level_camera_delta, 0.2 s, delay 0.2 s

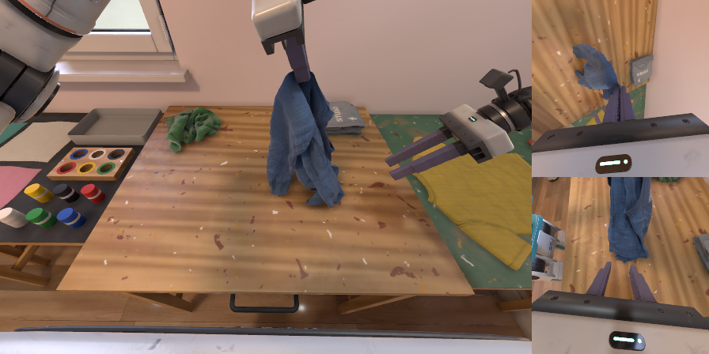R 309 341 311, -64 77 4, 26 17 95, 43. L 66 147 367, 36 83 43, 1 -47 88, 3. Base. Camera 1306, 0 77 63, 100 0 0

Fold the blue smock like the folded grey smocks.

R479500509512483519503 L460468498495499501502 B500500500
